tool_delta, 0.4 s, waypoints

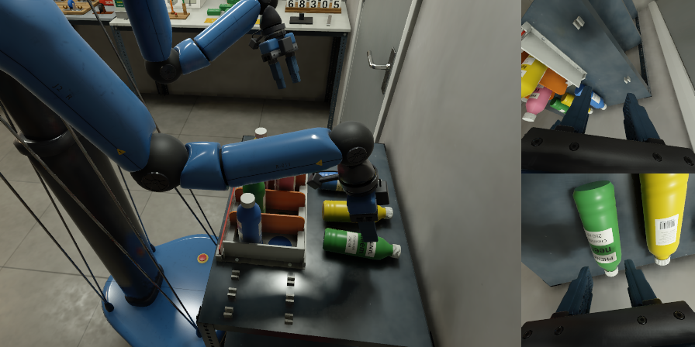R 219 554 401, 33 94 -8, 21 0 98, 46. L 73 465 850, 31 87 -39, 79 0 62, 46. Base. Camera 1517, -1 70 71, 100 2 0

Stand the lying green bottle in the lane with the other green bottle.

R456499572500500501500 L500501500500500499500 B500500500
